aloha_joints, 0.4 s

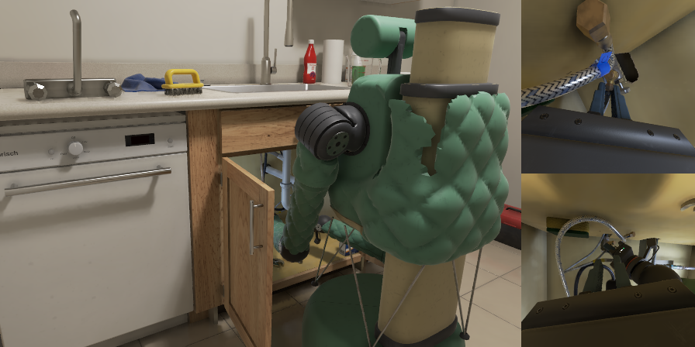R joints -7 5 -10 101 -3 -25 -10, 723 -170 93, 92 12 -38, -24 93 -27, 20. L joints 22 -8 -22 59 22 -16 -63, 923 -140 57, 80 -46 -38, 59 54 60, 13. Torso joints 283. Base. Camera -733 950 906, 82 -51 -28, -53 -85 1
[0.392, -0.144, -0.390, 1.026, 0.387, -0.276, -1.099, 0.11, -0.127, 0.091, -0.172, 1.771, -0.047, -0.443, -0.176, 0.18, 0.283, 0.000, 0.000, 0.000]

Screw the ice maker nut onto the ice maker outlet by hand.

[0.580, -0.001, -0.640, 0.959, 0.847, -0.662, -1.314, 0.07, -0.127, 0.091, -0.172, 1.769, -0.047, -0.443, -0.176, 0.18, 0.283, 0.000, 0.000, -0.001]
